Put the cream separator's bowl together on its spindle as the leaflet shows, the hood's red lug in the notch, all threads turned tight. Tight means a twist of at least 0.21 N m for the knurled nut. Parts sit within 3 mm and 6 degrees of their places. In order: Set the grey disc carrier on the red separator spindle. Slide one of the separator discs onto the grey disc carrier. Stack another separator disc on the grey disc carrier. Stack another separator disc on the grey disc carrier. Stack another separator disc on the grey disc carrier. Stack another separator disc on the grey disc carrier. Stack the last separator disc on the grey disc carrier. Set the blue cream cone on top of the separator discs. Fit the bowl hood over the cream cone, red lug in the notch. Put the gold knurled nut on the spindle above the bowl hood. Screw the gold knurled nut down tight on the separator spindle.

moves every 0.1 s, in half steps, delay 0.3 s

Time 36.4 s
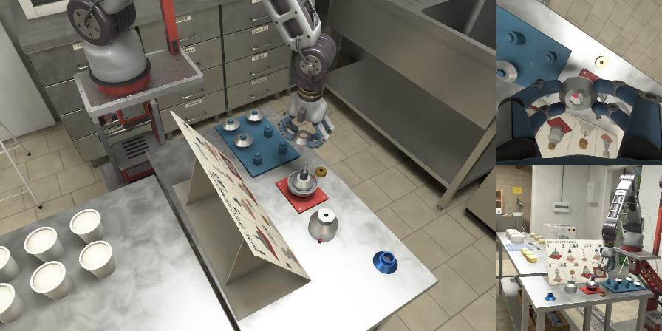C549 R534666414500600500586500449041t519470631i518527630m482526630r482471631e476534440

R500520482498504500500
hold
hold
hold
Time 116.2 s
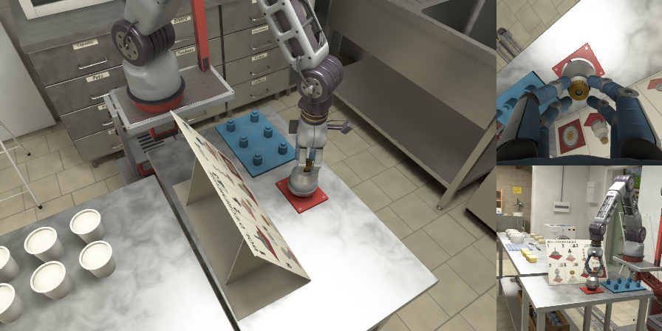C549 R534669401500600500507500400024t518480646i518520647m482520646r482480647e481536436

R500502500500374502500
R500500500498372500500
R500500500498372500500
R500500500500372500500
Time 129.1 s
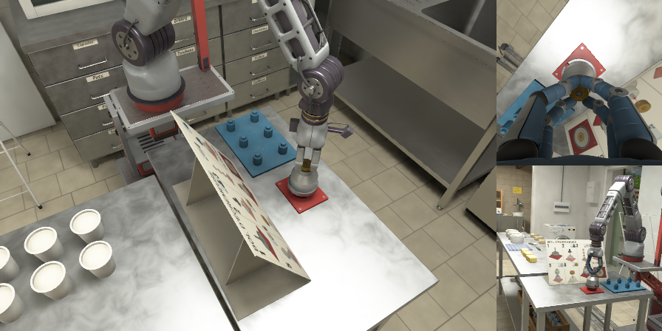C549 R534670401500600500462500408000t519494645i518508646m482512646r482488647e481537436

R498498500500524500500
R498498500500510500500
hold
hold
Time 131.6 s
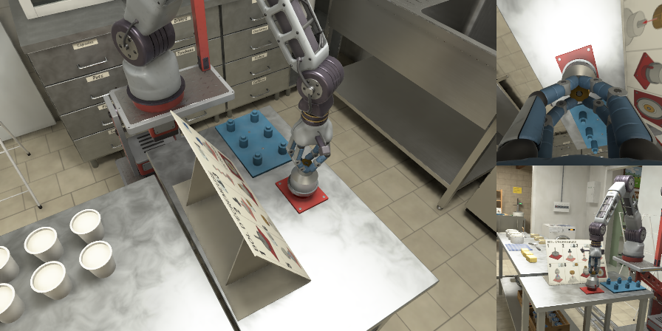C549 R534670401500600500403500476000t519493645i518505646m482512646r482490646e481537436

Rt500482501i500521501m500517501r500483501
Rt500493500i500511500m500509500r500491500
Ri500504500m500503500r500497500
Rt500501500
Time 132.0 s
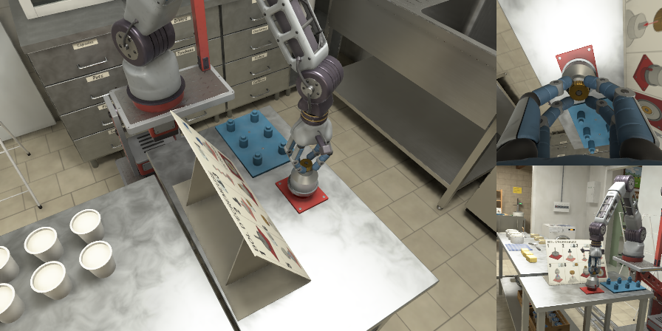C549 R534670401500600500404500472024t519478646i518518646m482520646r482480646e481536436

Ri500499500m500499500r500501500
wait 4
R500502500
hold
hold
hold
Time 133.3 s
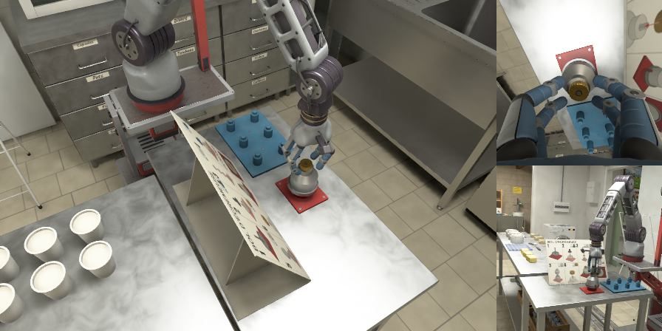C549 R534669401500600500404500471041t519472647i518528647m482528647r482472646e480536436

R498400500
R500428500
R500464500
R500486500
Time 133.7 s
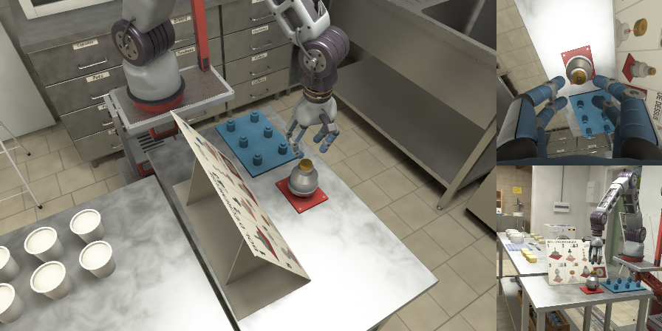C549 R534652401501600500404500471041t519472647i518528647m482528647r482472646e474530441

hold
hold
hold
hold
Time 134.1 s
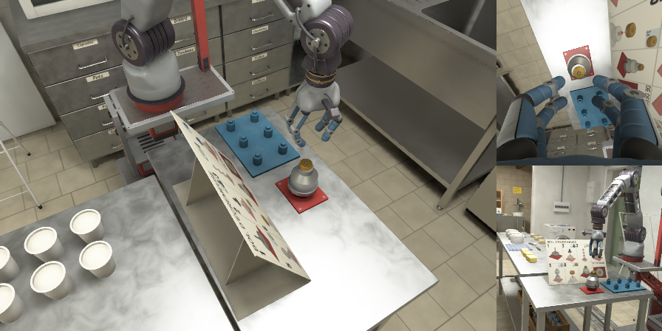C549 R534645401500600500404500471041t519472647i518528647m482528647r482472646e469527444

hold
hold
hold
hold
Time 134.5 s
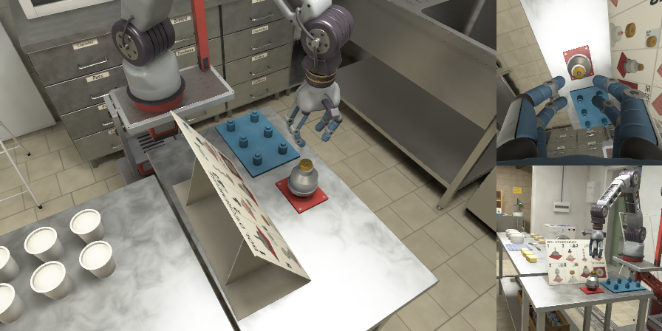C549 R534645401500600500404500471041t519472647i518528647m482528647r482472646e469527444

hold
hold
hold
hold
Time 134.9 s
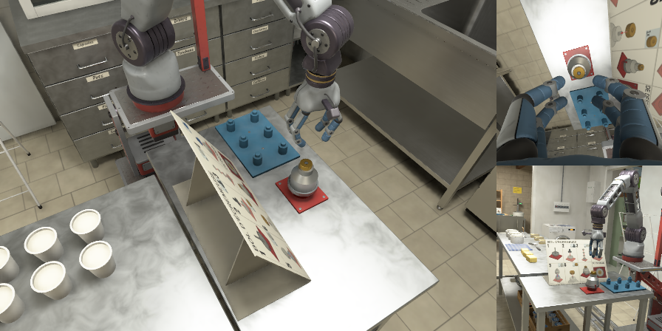C549 R534645401500600500404500471041t519472647i518528647m482528647r482472646e469527444

done
